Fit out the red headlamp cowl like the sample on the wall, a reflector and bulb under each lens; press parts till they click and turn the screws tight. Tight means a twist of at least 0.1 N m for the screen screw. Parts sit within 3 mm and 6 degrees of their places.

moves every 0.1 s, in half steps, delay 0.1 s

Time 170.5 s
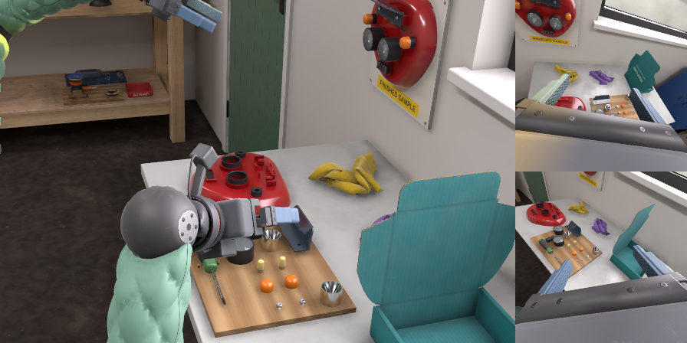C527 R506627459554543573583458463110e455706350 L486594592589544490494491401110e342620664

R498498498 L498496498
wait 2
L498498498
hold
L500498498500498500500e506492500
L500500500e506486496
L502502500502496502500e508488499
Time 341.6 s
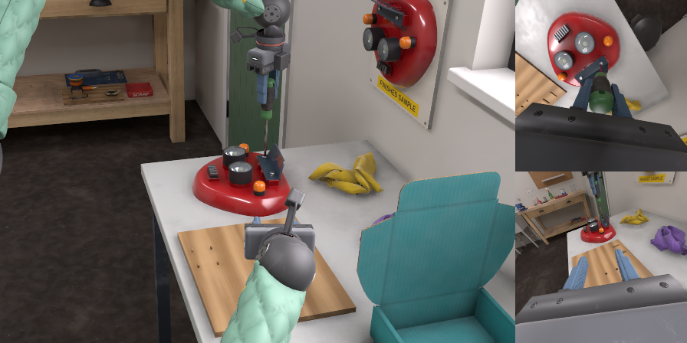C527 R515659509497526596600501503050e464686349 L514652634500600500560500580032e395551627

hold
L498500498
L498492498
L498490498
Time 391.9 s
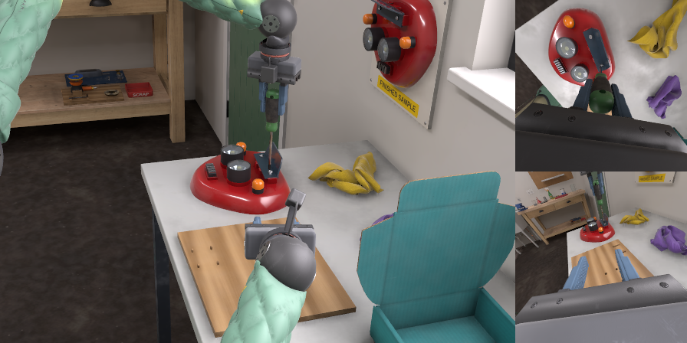C527 R515659509497526596600501503050e464686349 L516652615500600503596500473032e395566640

hold
L498496500500496500500
hold
hold
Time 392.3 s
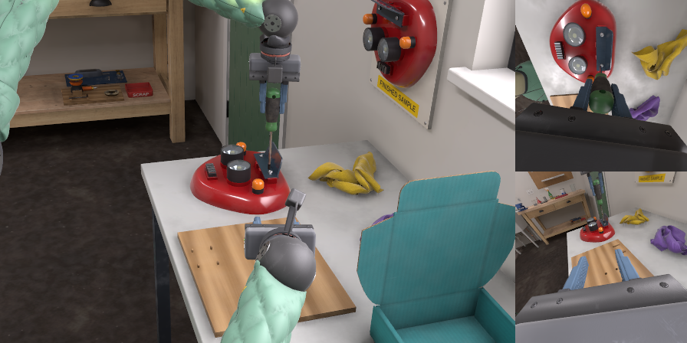C527 R515659509497526596600501503050e464686349 L516651615499600503600501499032e396562636

hold
hold
L500496500
L504498500
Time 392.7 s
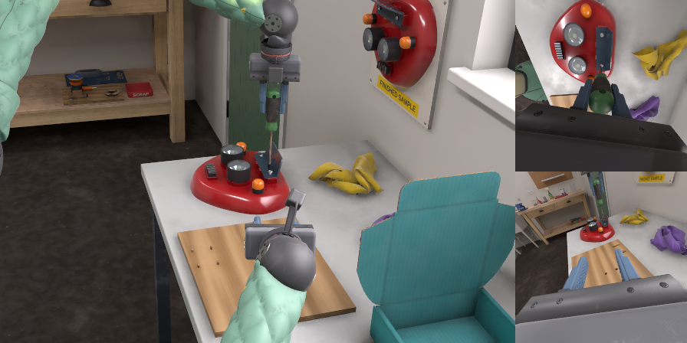C527 R515659509497526596600501503050e464686349 L516651615499600503600501499032e396562636

L502506500
L500512498500508498500
L498508498500546498500
L498502498500588500500
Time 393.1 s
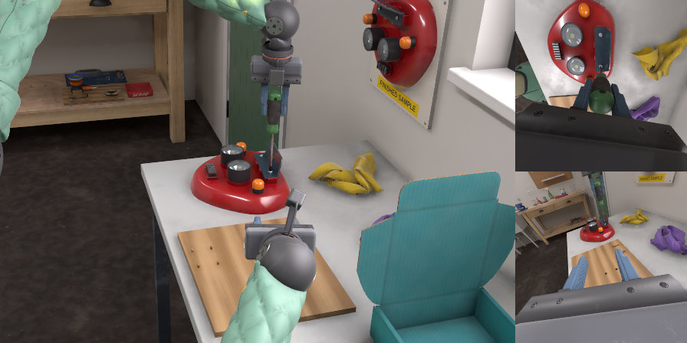C527 R515659509497526596600501503050e464686349 L517653615499600503600501497032e397562637

L498502498498608500500
L498502498498614500500
L498502496498616498500
L498502494498612498500
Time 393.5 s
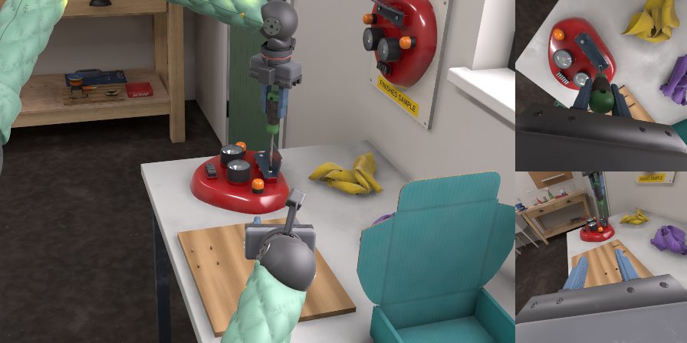C527 R515659509497526596600501503050e464686349 L517653615501600503573501431032e395575646

L498502494498616498500
L498504496498616500500
L498504496496616500500
L496504496496616498500
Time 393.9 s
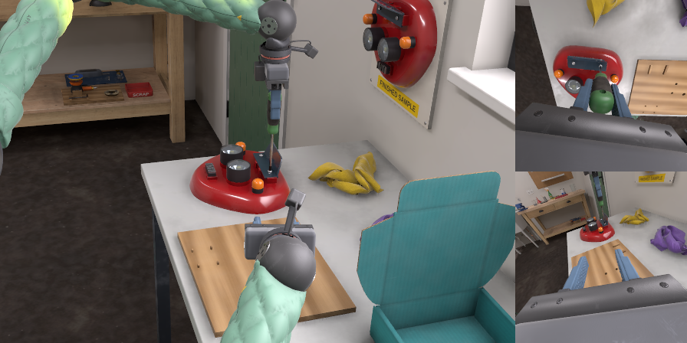C527 R515659509497526596600501503050e464686349 L517653614503600501498501400032e395588653

L496504496498616498500e516564523
L496504496498612500500
L496504498498612500500
L496504498498614498500
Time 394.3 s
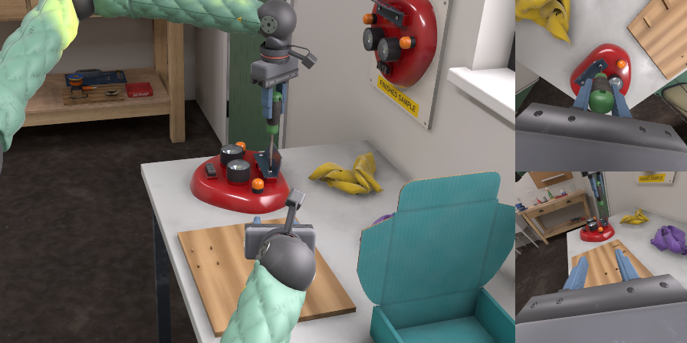C527 R515659509497526596600501503050e464686349 L517653614501600499424500435032e397599658

L496504498498614498500
L496504498498608500500
L498504498498584500500
L498504498498554498500
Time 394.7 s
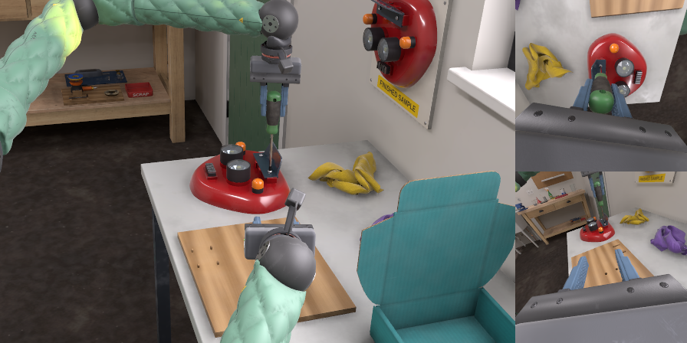C527 R515659509497526596600501503050e464686349 L517653614499600498400499502032e398605659

L498504498498542498500
L498504498498538498500
L498504498498536498500e514510499
L498504498500542498500
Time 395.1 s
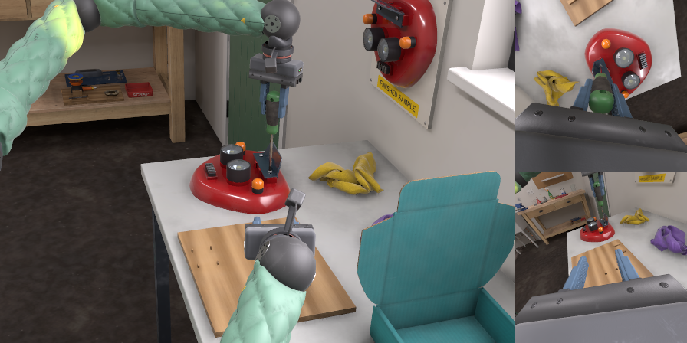C527 R515659509497526596600501503050e464686349 L517653614497600498410499544032e399606659

L498504498498566498500
L498504498498594498500
L498504498498610496500
L498504498498608496500
